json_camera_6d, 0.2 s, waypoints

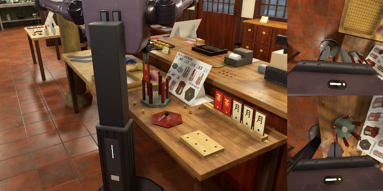R 15 -218 1731, 4 91 41, 83 -26 50, 2. L -343 -342 1812, 4 91 41, 82 -27 51, 36. Base. Camera 826, -4 -91 -41
{"right": {"position": [0.015, -0.218, 1.731], "rotation": [-0.563, -0.320, 0.762, 0.825, -0.258, 0.502], "gripper": 0.002}, "left": {"position": [-0.343, -0.342, 1.812], "rotation": [-0.571, -0.315, 0.759, 0.820, -0.266, 0.506], "gripper": 0.036}, "base": [0.000, 0.000, 0.000]}

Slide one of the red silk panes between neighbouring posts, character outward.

{"right": {"position": [0.015, -0.201, 1.737], "rotation": [-0.563, -0.321, 0.761, 0.825, -0.259, 0.502], "gripper": 0.000}, "left": {"position": [-0.344, -0.342, 1.811], "rotation": [-0.571, -0.315, 0.758, 0.820, -0.266, 0.507], "gripper": 0.036}, "base": [0.000, 0.000, 0.000]}
